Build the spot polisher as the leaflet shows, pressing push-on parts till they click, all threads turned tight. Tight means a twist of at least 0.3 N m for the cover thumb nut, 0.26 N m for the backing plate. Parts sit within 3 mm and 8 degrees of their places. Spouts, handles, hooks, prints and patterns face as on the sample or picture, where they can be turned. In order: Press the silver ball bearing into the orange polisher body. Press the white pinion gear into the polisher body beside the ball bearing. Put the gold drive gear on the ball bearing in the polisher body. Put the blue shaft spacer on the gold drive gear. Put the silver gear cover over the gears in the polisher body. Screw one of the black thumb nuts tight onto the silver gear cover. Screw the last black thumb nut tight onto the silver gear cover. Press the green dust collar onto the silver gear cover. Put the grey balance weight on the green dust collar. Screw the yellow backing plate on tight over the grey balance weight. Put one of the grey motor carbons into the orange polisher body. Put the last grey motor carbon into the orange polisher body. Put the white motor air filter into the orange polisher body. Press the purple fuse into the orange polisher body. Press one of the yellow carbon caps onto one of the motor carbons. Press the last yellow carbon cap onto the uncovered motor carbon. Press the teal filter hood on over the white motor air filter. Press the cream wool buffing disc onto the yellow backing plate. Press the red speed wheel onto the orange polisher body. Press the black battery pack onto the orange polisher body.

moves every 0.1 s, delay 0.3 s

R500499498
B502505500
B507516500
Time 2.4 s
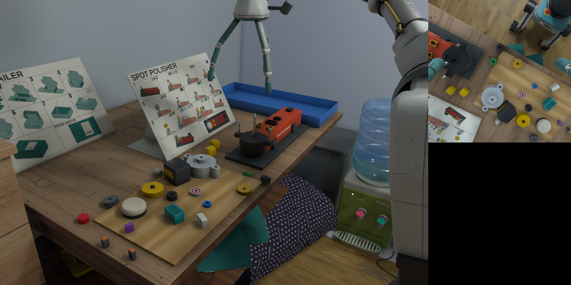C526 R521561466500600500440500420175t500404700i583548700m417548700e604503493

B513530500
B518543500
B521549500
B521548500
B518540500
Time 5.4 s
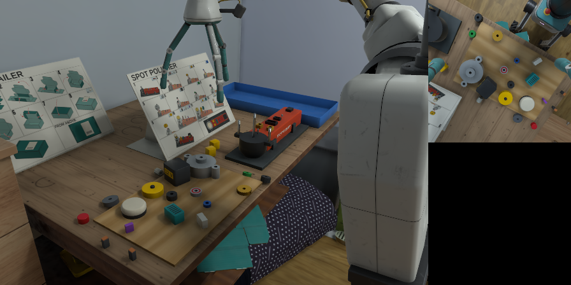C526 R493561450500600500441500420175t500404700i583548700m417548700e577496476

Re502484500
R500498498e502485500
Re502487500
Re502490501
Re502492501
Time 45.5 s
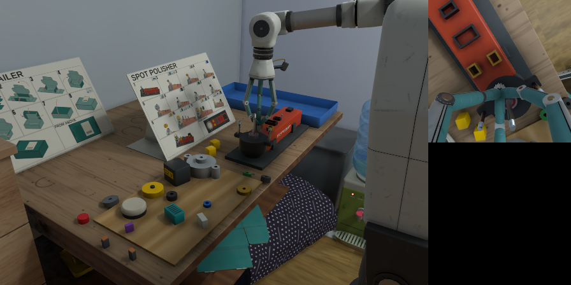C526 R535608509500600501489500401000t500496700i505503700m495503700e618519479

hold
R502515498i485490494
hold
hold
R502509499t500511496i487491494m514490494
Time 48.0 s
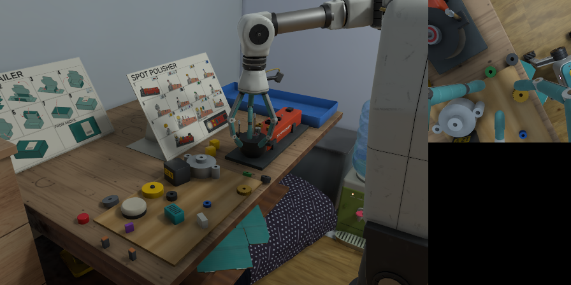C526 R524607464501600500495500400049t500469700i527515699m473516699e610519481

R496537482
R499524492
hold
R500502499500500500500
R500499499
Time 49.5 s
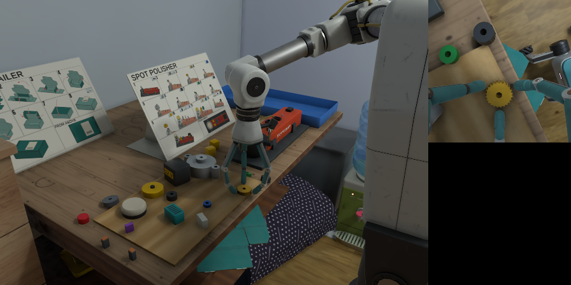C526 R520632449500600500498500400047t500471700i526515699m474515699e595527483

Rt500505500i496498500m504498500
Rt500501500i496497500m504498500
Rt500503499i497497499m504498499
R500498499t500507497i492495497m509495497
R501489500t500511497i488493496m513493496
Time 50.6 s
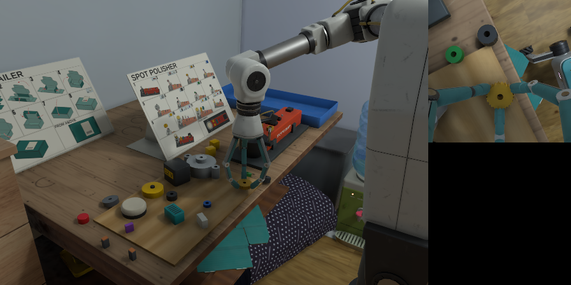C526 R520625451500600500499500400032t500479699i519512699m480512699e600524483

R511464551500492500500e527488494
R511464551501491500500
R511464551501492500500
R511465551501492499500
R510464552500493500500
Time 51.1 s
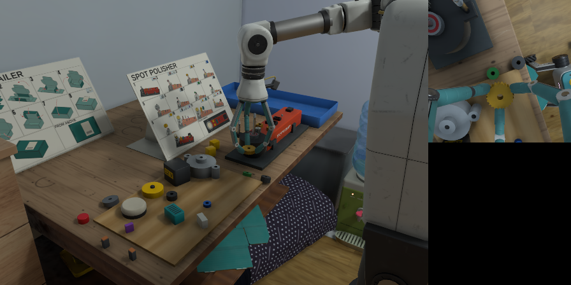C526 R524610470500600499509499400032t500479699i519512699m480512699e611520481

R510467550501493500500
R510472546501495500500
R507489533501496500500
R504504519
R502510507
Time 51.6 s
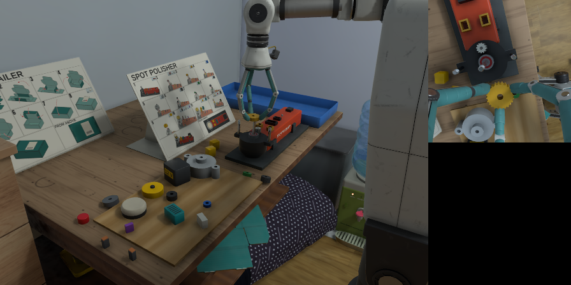C526 R530594495500600499521499402032t500479699i519512699m480512699e618516479

hold
hold
R500499498
hold
hold
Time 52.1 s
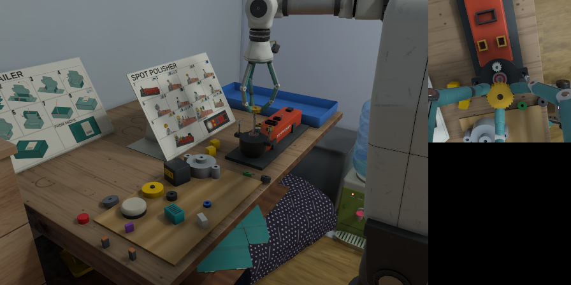C526 R531594503500600500524500403032t500479699i519512699m480511699e618517479

hold
R500500498
R499502498
R499503498t500508498i488493496
R500503498
R500503498
R501502498
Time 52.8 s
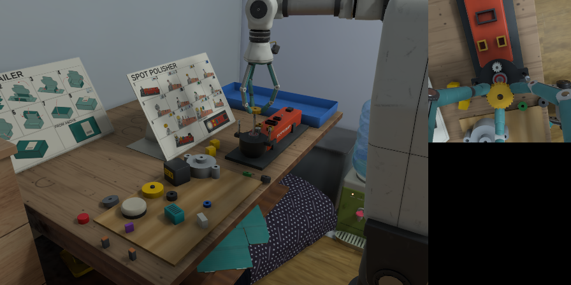C526 R531595502500600500524500403032t500479699i519512699m480511699e617517479

hold
hold
hold
R500508499
R500518499
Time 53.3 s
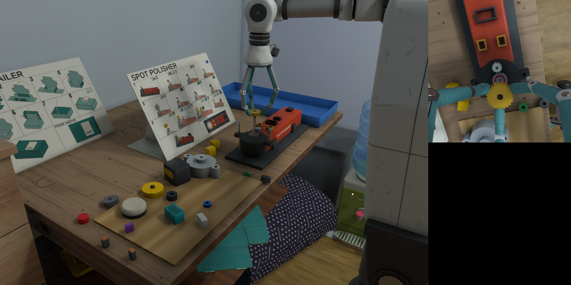C526 R531597502500600500524500403032t500478699i519512699m480511699e617517479

R500527499
R500530498
R500529498
R500526498
R500518499
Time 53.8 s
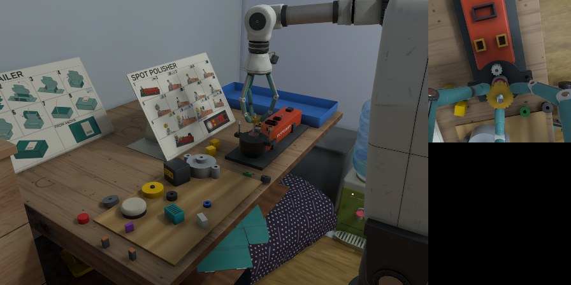C526 R531604503500600500524500403032t500478699i519512699m480511699e617519479

R500511498t500506498i491495497m509495497
R500505498t500502499i497498499m503498499
R500502498t500499500i501500500m499500500
Rt500499500i501501500m499501500
R500500499t500499500i501501500m498501500
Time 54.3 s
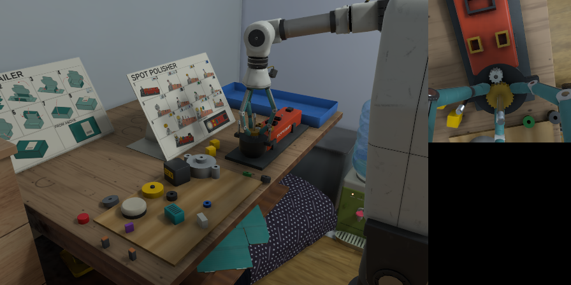C526 R531614502500600500524500403033t500478699i519512699m480511699e616521480

Rt500498500i502501500m498501500
Rt500495500i504502500m496502500
Rm497502500
Rt500497500
R500493498
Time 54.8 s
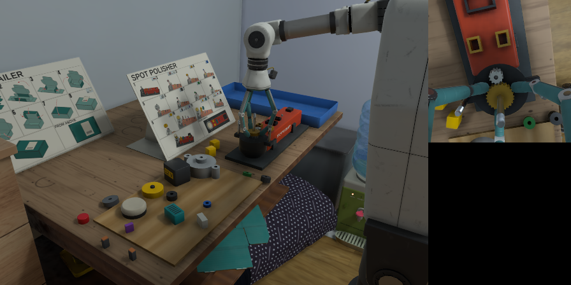C526 R531614503500600500524500403039t500475699i522513699m477513699e615522480

R500480498
R500463498
R501447499
R497445493
R489459477e494489502
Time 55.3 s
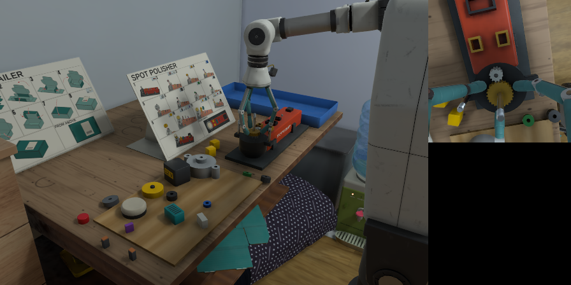C526 R531609502500600500524500403046t500471699i525515699m475514699e616520480

R480481460t500504500i496498500m504498500
R475502449i496497500
R473516444t500504500i496497500m504498500
R473523443t500501500
R472524442t500506499i493496498m508496498
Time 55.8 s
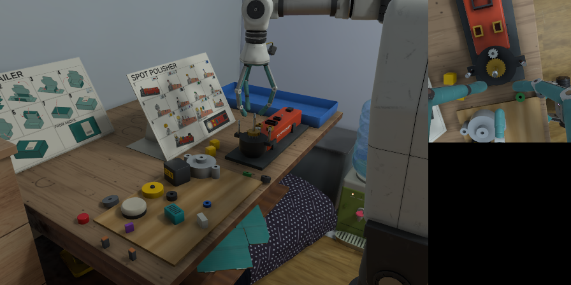C526 R527594494500600500524500403041t500473699i523514699m477513699e615517480

R472524443t500499500i499500500m500500501
R472524443t500503499i495497499m504497499e463507504
R472525443t500499501i503502501m497501501
R472524443
R472525442
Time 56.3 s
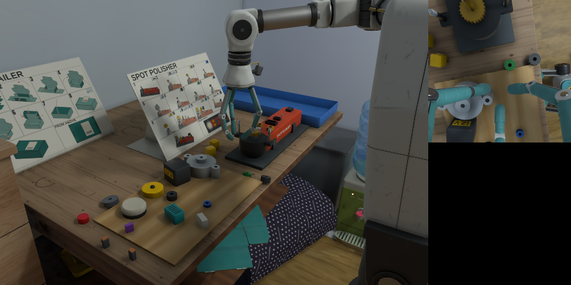C526 R514605469500600500524500403030t500477699i518510699m482511699e602519483

R472524443
R473525444e451513494
R476525450
R483527464
R490525478
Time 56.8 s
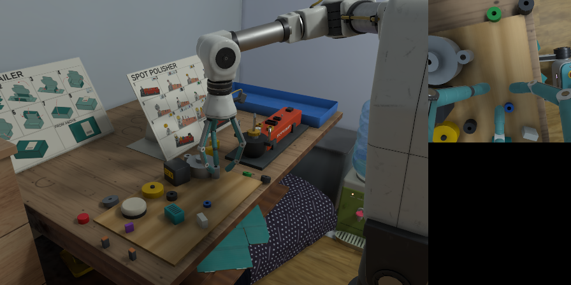C526 R501616445500600500524500403033t500477700i520512699m480511700e581524483

R497516490
hold
hold
hold
R500499499
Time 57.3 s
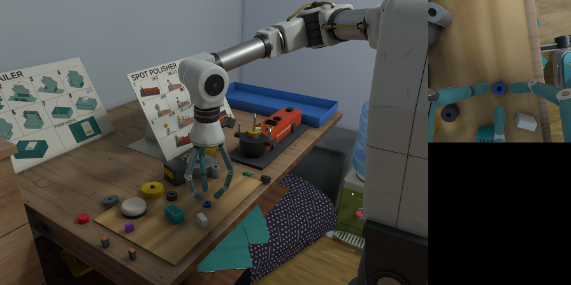C526 R495626433500600500524500403033t500477700i520512699m480511700e566530480

hold
hold
R500500499
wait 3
R500506499
R500512499
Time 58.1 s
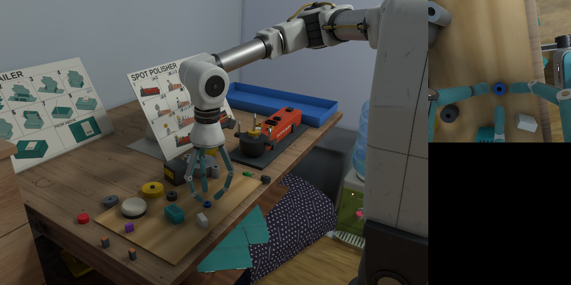C526 R495627433500600500524500403033t500477700i520512699m480511700e566530480

R501516499
R501514499t500503500i498499500m503499500
R501510499500501500500t500505500i496498500m505498500
R500505499t500505500i496498500
Rt500505500i496498500m504497500
Rt500505500i496498500m504497500
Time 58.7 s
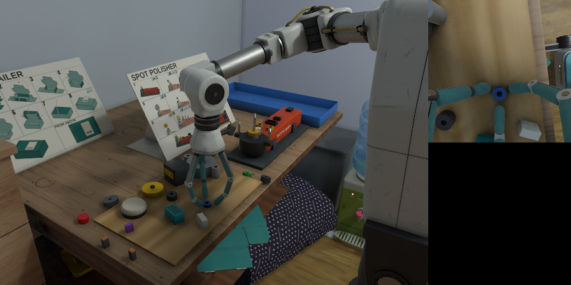C526 R495632433500600500524500403032t500478700i519511699m481511700e566533479

Rt500505500i496498500m504497500
Rt500501500i496497500m500499500
Rt500503499i497498499m504497499
R500498499t500506498i494496498m507495497
R500489499i495497498
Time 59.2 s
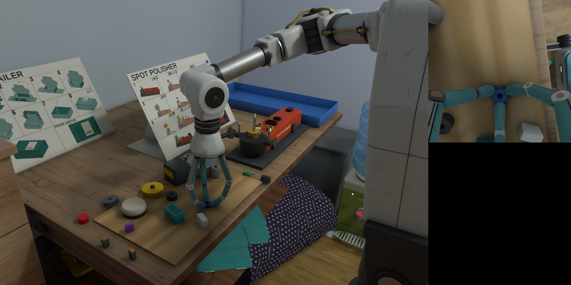C526 R495633433500600500523500403018t500485700i514508700m486508700e566533479

R501478501
R506467511m507496498
R513462523
R520463536
R524467544e546480508
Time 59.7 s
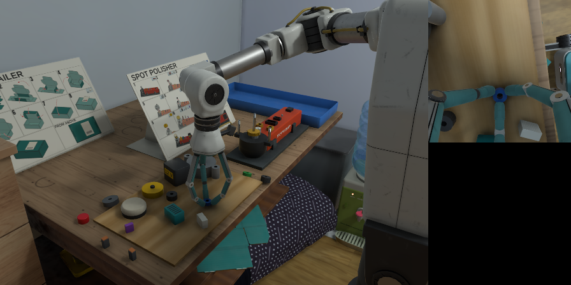C526 R495630433500600500523500403017t500486700i513508700m487508699e566532480

R526472548e549482506
R526473549
R526473549
R526473550
R526473550i494496498m506496498
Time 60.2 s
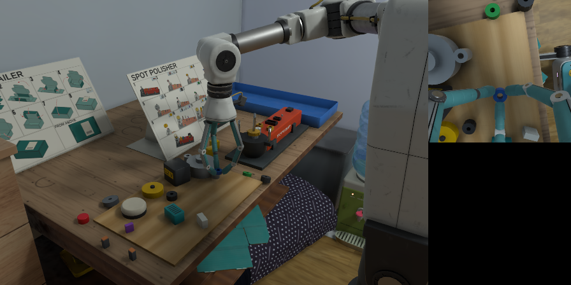C526 R503615449500600500523500403017t500486700i513508700m487508700e583524483

R526473550
R526473549
R527473549
R527473549
R526473549
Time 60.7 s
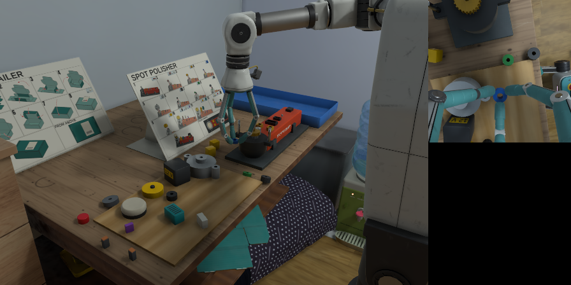C526 R515604471499600499523500403017t500486700i513508700m487508700e603519482

R525476548e520494495
R523482544e515494496
R517496531
R510509517
R504511506
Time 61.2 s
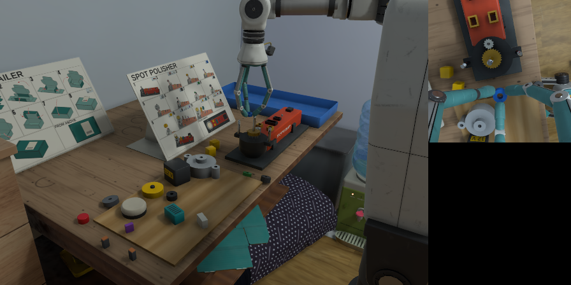C526 R527593494500600499523499403017t500486700i513508700m487508700e615517480

R501506501
hold
hold
hold
hold
